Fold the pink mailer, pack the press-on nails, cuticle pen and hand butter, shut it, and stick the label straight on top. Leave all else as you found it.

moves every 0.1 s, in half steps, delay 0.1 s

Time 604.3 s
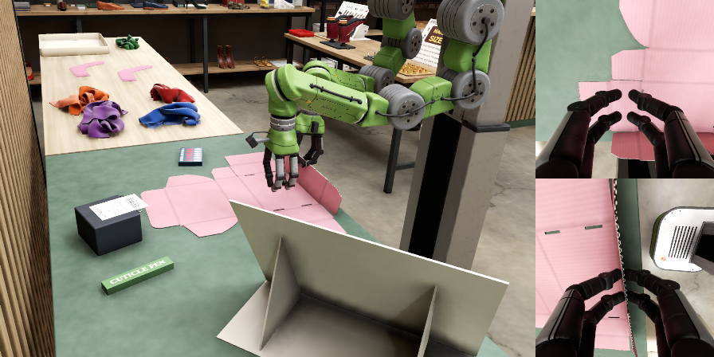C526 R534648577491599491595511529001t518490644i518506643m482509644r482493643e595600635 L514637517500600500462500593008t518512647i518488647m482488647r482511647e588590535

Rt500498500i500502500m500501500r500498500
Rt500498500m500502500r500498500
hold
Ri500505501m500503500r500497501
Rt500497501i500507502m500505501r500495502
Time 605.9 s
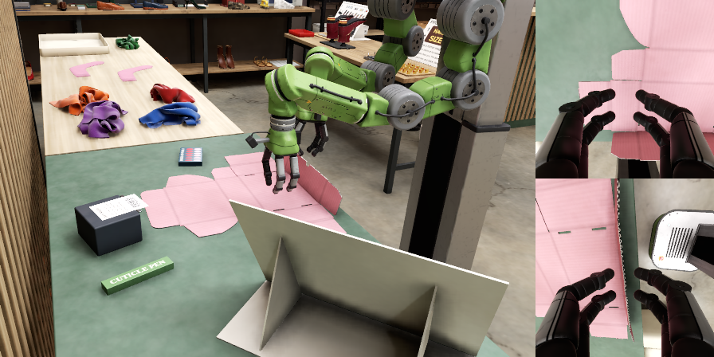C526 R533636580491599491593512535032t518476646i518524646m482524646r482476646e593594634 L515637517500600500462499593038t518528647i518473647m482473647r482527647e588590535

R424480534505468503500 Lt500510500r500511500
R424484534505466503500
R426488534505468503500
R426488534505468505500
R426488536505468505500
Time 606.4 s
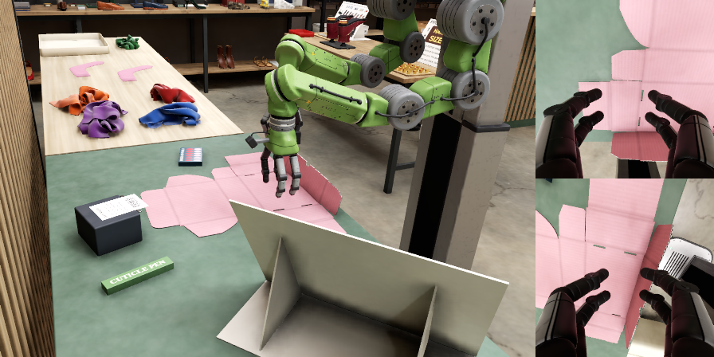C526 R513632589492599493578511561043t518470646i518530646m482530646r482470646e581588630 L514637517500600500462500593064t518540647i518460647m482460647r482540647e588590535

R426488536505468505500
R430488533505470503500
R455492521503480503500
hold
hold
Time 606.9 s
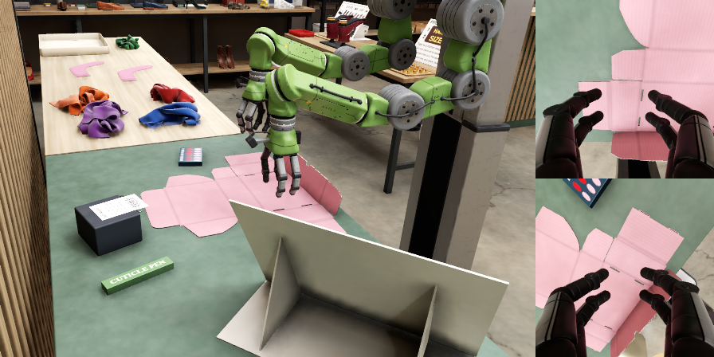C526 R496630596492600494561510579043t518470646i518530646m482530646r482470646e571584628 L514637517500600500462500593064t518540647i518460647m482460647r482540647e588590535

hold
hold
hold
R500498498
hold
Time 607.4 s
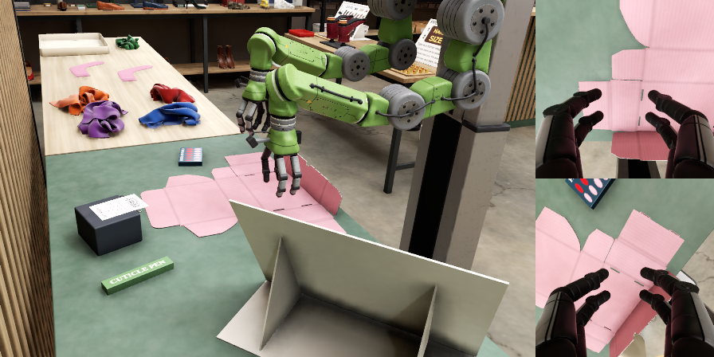C526 R496630596491599494561510579043t518470646i518530646m482530646r482470646e572585628 L514637517500600500462500593064t518540647i518460647m482460647r482540647e588590535

hold
hold
B503499504
B510495514
B521490530
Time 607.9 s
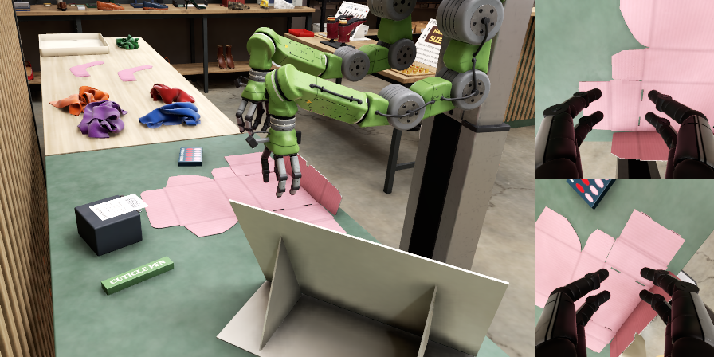C526 R496629595491599494560510579043t518470646i518530646m482530646r482470646e569585628 L515637516500600500461499592064t518540647i518460647m482460647r482540647e587590535

B533486545
B542482557
B548480565
B551479570
B552479571
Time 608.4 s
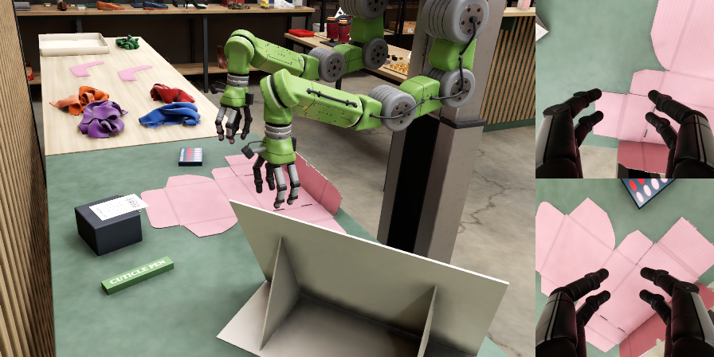C526 R479630575492599493546510588043t518470646i518530646m482530646r482470646e547585620 L510637501500600500446500584064t518540647i518460647m482460647r482540647e579590531

B549479567
B543482560
B535485550
B526489536
B515493521
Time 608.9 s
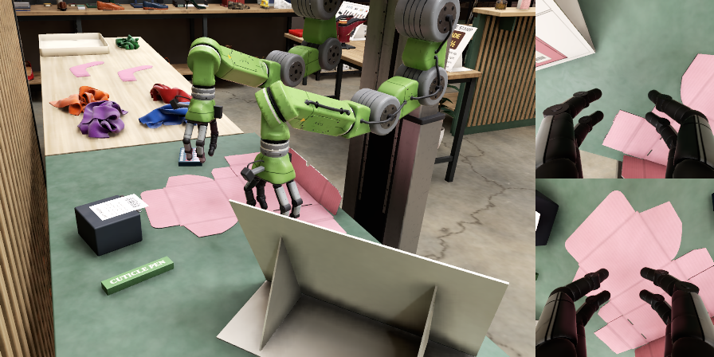C526 R461630540495599491523510597043t518470646i518530646m482530646r482470646e515584600 L509637476500600500427500569064t518540647i518460647m482460647r482540647e569590523

hold
L507496503498500500500
hold
hold
hold
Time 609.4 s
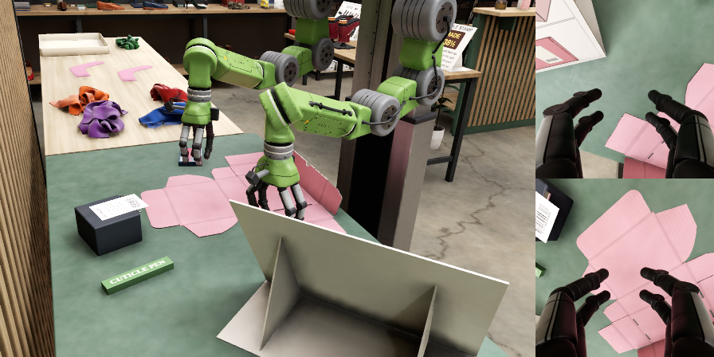C526 R461629538494599491521510597043t518470646i518530646m482530646r482470646e514585599 L511637475499600500426500567064t518540647i518460647m482460647r482540647e569590523

hold
hold
hold
hold
R489504507500492502500 L515498546500506500500
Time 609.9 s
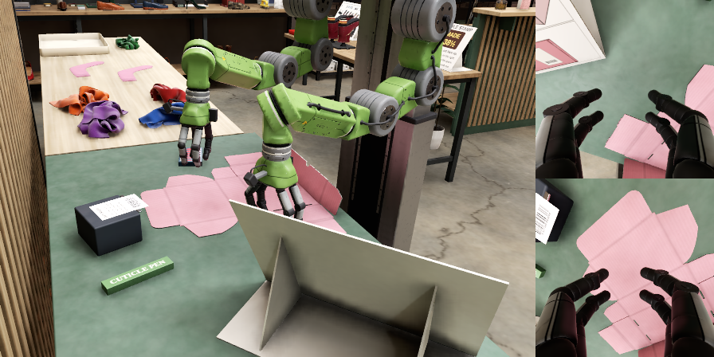C526 R460630537495599491521510597043t518470646i518530646m482530646r482470646e514585599 L510637474500600500426500567064t518540647i518460647m482460647r482540647e569590523

R472514511502484501500 L521500590500512500500
R459516509502480501500 L517500611500516500500
R454516504500480502500 L510500613502516500500
R451514501500480502500 L507500611502516500500
R451514499501480504500 L507500611502516500500
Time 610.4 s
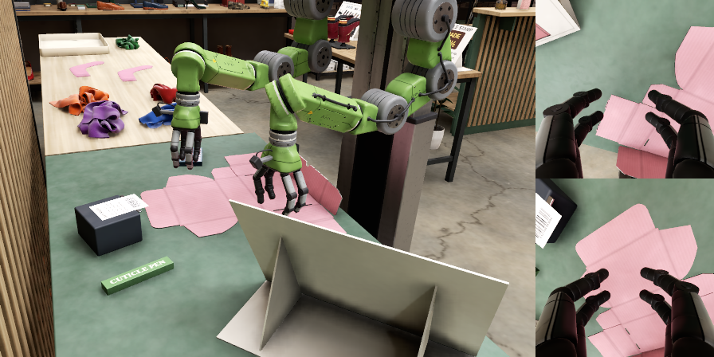C526 R452633538495600492508509599043t518470646i518530646m482530646r482470646e509584597 L513637495499600499433500574064t518540647i518460647m482460647r482540647e578593535

R451514499501480504500 L507500611502516500500
R451514501501480504500 L507502611504514499500
R451512499501480504500 L505500612504514499500
R451512499501482504500 L505500612502516500500
R451514499501482504500 L506500614502516500500
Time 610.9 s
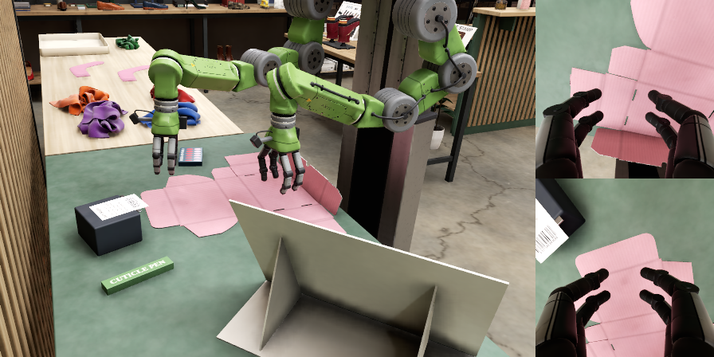C526 R438637538495600493489507599043t518470646i518530646m482530646r482470646e500582593 L515637525499600500444500583064t518540647i518460647m482460647r482540647e587595543

R453514501501480504500 L507500611502516500500
R453514501501480504500 L507500611502516500500
R452514499501480504500 L508500613504514501500
R451514499502480501500 L508500613504514501500
R455512500500482502500 L506500605502514500500
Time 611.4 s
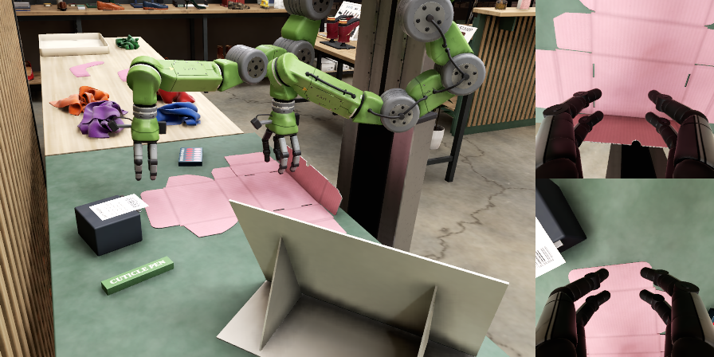C526 R423642538494600494469504595043t518470646i518530646m482530646r482470646e487578587 L516638557499600500458499591064t518540647i518460647m482460647r482540647e590597547

R471506500501488504500 L505498567502510500500
L503498524
R502496500499500502500 L503500503
hold
hold
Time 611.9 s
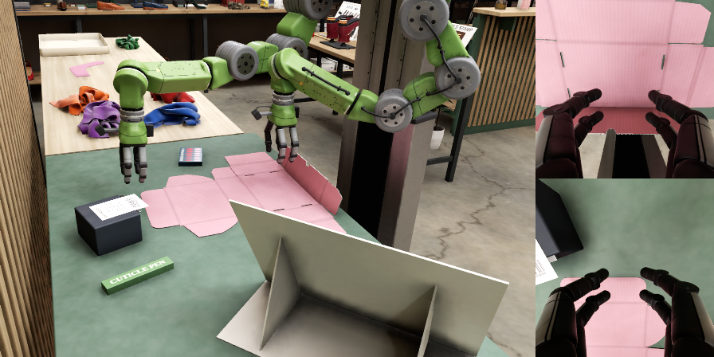C526 R418643538494600494462504593043t518470646i518530646m482530646r482470646e485577587 L517638569499600501463499593064t518540647i518460647m482460647r482540647e588597548

hold
hold
R497526497504496501500 L502544500
R494554491509494504500 L502590500
R493564489512492506500e485514473 L501600498e508530498
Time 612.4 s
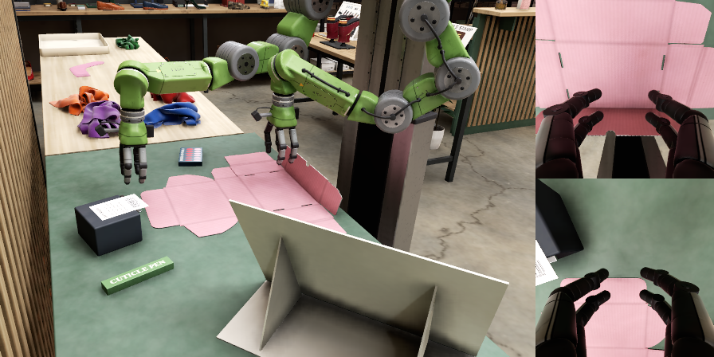C526 R417647537493600496461502592043t518470646i518530646m482530646r482470646e483577584 L517644569500600501463499593064t518540647i518460647m482460647r482540647e589602548

R494560491512492506500 L501588498
R499546494510492506500 L501570498
R504530499508492506500 L501550498
R511514502505494503500 L504532499
R515506505500496500500e503502497 L505530497502500500500i500501501e506528499
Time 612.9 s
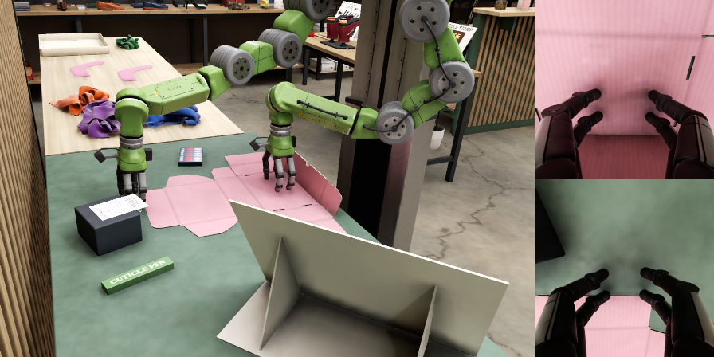C526 R417659536489599504455491589043t518470646i518530646m482530646r482470646e482579580 L516660568499600500463499593065t518540647i518459646m482459646r482540646e590605548

R516504507498496499500 L507530496
R521506510497494497500 Lr500501501
R521502510487494489500
R519500512475492479500 Li500502502m500502502r500501501
R518500514468492477500
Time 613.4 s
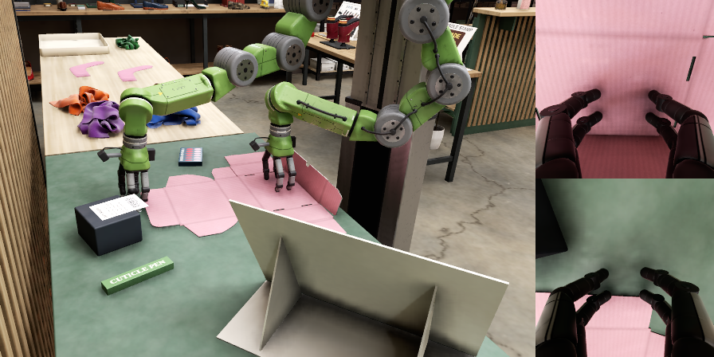C526 R417658536491599495453500588043t518470646i518530646m482530646r482472646e483581585 L516660568500600500462499593065t518540647i518459645m482459646r482540646e590607548

R518500514470494476500r500497501
R517504510481504482500r500495501 Li500502502
R517508510495516487500r500494501 Lm500502502r500502502
R518508508500524490500
R518508508502526491500r500493501 L505530495i500503502m500503502
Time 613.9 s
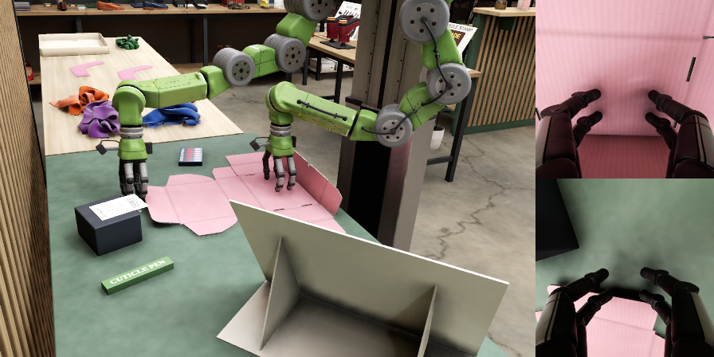C526 R417657537501597478461521590043t518470646i518530646m482530646r482473646e482583591 L516660568500600500462500593065t518540647i518459646m482459646r482540646e590607548

R516506507506526492500 Lm500503502
R515504505511526493500r500498500 Li500503502
R521502503520518497500r500502500 Lm500503502
R527500502525508500500m500498500 Li500503502r500503501
R529504502518504498500 Lm500504502
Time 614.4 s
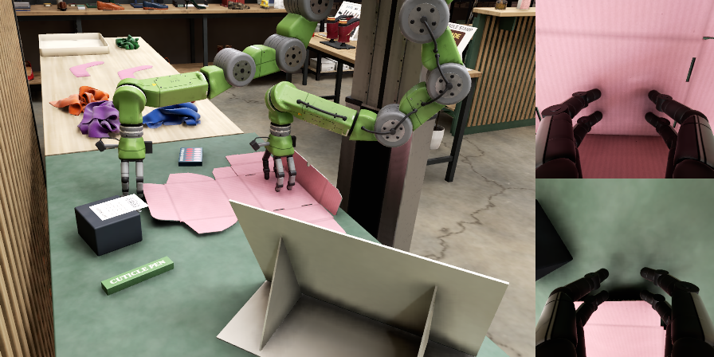C526 R417655538497599487475512596043t518470646i518530646m482530646r482468647e483581588 L516660569500600500462500593065t518540647i518459646m482458647r482539647e590607548

R525508502
Rr500501500 Li500503502
hold
Lr500503502
hold
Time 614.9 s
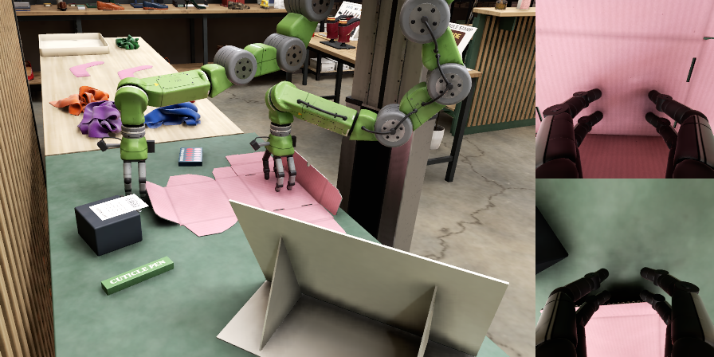C526 R418655538497600492475507597043t518470646i518530646m482530646r482470647e483580587 L516660568500600500462500593065t518540647i518459647m482459647r482540647e589607548

R517510502501500498500 Lm500504501r500504501
R524508505504486499500 Li500503501r500504501
R533500509504478501500m500498501
R540486515502486501500
R547472518500496502500
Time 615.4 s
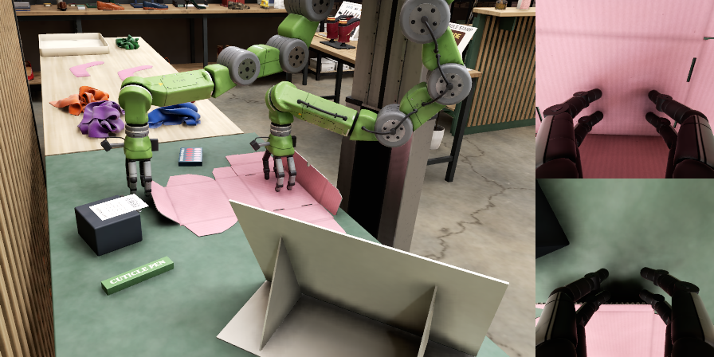C526 R422652540495600494463504593043t518470646i518530646m482530647r482470647e487581588 L516660568500600500462500593064t518540647i518460647m482460647r482541647e590607548

R554472522500500502500
R559480523500500502500
R561492525500500502500 Lm500503501
R563506524m500500499
R556520522
